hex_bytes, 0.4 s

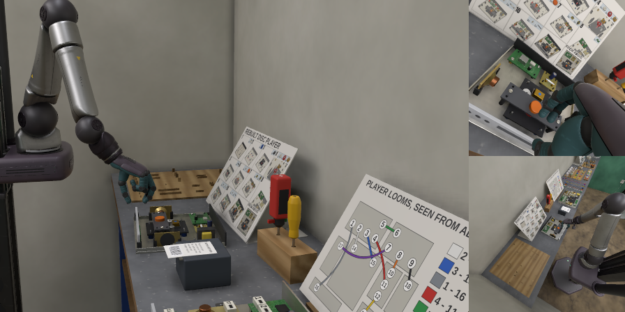R -275 434 1434, 3 100 0, 98 -3 18, 31, tips 15 24 124, 24 69 126, 7 70 125, -10 40 66, -21 39 59. Base. Camera 1368, 0 21 98, 100 -1 0

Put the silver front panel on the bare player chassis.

7E666E707800800800AD3800800800800800800800800800800800800800800800800800800
